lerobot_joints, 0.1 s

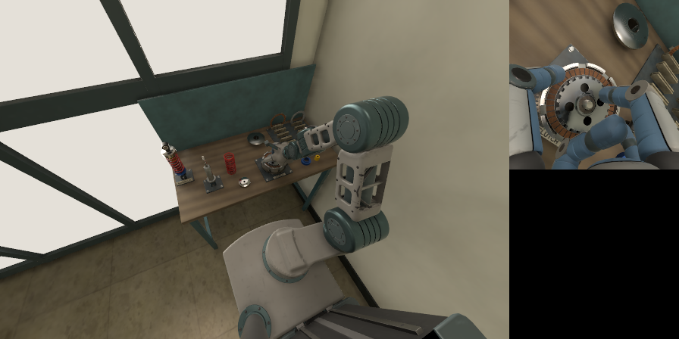R joints 97 -93 21 131 -2 -9 85, 488 -183 82, 60 -1 -80, 2 -100 2, 103, tips 0 -62 157, 22 0 158, 0 60 158, 24 0 98. Torso joints 572. Base. Camera 7 135 749, 54 -23 -81, -39 -92 0
{"j1.pos": 96.9, "j2.pos": -93.1, "j3.pos": 21.4, "j4.pos": 131.0, "j5.pos": -2.0, "j6.pos": -8.9, "j7.pos": 85.3, "grip.pos": 64, "thumb_x.pos": 0.0, "thumb_y.pos": -61.9, "thumb_z.pos": 157.2, "index_x.pos": 21.9, "index_y.pos": 0.0, "index_z.pos": 157.8, "middle_x.pos": 0.0, "middle_y.pos": 60.3, "middle_z.pos": 157.8, "ring_x.pos": 23.5, "ring_y.pos": 0.0, "ring_z.pos": 98.4, "t1.pos": 572.4, "forward.pos": 0.0, "left.pos": 0.0, "turn_left.pos": 0.0}

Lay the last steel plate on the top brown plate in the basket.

{"j1.pos": 97.6, "j2.pos": -90.6, "j3.pos": 18.8, "j4.pos": 129.4, "j5.pos": -3.7, "j6.pos": -6.8, "j7.pos": 73.1, "grip.pos": 64, "thumb_x.pos": 0.0, "thumb_y.pos": -62.2, "thumb_z.pos": 157.2, "index_x.pos": 21.8, "index_y.pos": 0.0, "index_z.pos": 157.8, "middle_x.pos": 0.0, "middle_y.pos": 59.9, "middle_z.pos": 157.8, "ring_x.pos": 23.4, "ring_y.pos": 0.0, "ring_z.pos": 99.0, "t1.pos": 572.4, "forward.pos": 0.0, "left.pos": 0.0, "turn_left.pos": 0.0}
